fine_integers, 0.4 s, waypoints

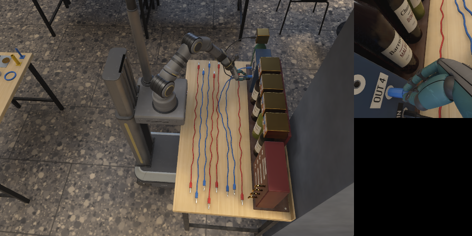R 537 273 138, 87 27 -41, -1 -82 -57, 0, tips 12 35 104, 19 49 105, 4 39 104. Base. Camera 271 -875 1476, -9 52 -85, 100 8 -5
53675,27295,13805,-22405,4233,-13005,0,1230,3541,10358,1881,4859,10538,354,3880,10360,0,0,0

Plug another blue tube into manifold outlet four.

53405,27282,13729,-22432,4190,-12970,1125,1228,2247,10460,1784,5577,10538,332,5399,10560,-5,1,0
